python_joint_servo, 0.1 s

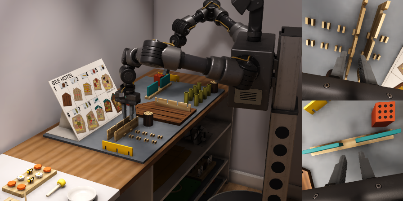R joints 119 46 -125 116 -66 -7 -12, 544 -353 885, 33 -7 -94, -21 -98 0, 26. L joints 108 24 -120 89 -68 17 51, 580 231 845, 0 0 -100, 98 -21 0, 26. Torso joints 620. Base. Camera -46 2056 1681, 25 -90 -36, -96 -27 0
right.servo_j([2.080, 0.805, -2.173, 2.017, -1.154, -0.123, -0.208])
right.gripper.move(0.026)
left.servo_j([1.888, 0.417, -2.093, 1.545, -1.189, 0.298, 0.895])
left.gripper.move(0.026)
torso.move(0.620)
base.move(0.000, 0.000, 0.000)

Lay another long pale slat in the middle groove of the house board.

right.servo_j([2.081, 0.805, -2.173, 2.017, -1.155, -0.123, -0.207])
left.servo_j([1.846, 0.414, -2.099, 1.535, -1.165, 0.264, 0.894])
